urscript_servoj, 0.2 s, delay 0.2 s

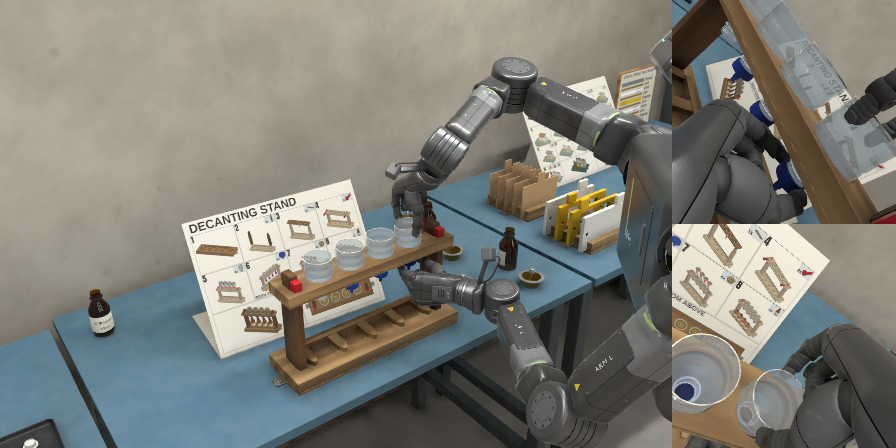R joints 110 38 -107 111 71 -99 122, 473 -209 256, 1 2 -100, 61 -79 -1, 32, tips 16 14 124, 15 77 125, 6 45 63, -10 43 56, -22 42 51. L joints 29 -2 -72 86 -58 -53 172, 467 -203 169, 54 -84 1, -84 -54 2, 15, tips 16 -25 124, 15 -65 126, 7 -45 63, -11 -43 56, -22 -42 51. Torso joints 339. Base. Camera 339 1061 910, 20 -87 -45, -98 -20 -4
servoj([1.9128, 0.6627, -1.8730, 1.9309, 1.2350, -1.7269, 2.1339]) # right
rq_move(169) # right
set_thumb([0.016, 0.014, 0.124]) # right
set_index([0.015, 0.077, 0.125]) # right
set_middle([0.006, 0.045, 0.063]) # right
set_ring([-0.010, 0.043, 0.056]) # right
set_little([-0.022, 0.042, 0.051]) # right
servoj([0.5125, -0.0384, -1.2515, 1.5018, -1.0131, -0.9288, 3.0078]) # left
rq_move(216) # left
set_thumb([0.016, -0.025, 0.124]) # left
set_index([0.015, -0.065, 0.126]) # left
set_middle([0.007, -0.045, 0.063]) # left
set_ring([-0.011, -0.043, 0.056]) # left
set_little([-0.022, -0.042, 0.051]) # left
set_torso([0.339])
set_base([0.000, 0.000, 0.0000])

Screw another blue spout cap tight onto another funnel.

servoj([1.9896, 0.4997, -2.0082, 1.7358, 1.5042, -1.8132, 2.4891]) # right
rq_move(209) # right
set_thumb([0.018, 0.035, 0.120]) # right
set_index([0.018, 0.057, 0.121]) # right
set_ring([-0.010, 0.044, 0.055]) # right
servoj([0.5124, -0.0366, -1.2507, 1.5064, -1.0090, -0.9320, 3.0015]) # left
rq_move(255) # left
set_thumb([0.017, -0.046, 0.118]) # left
set_index([0.018, -0.043, 0.119]) # left
set_ring([-0.010, -0.043, 0.056]) # left
set_little([-0.021, -0.041, 0.052]) # left
set_base([0.000, 0.000, -0.0002])
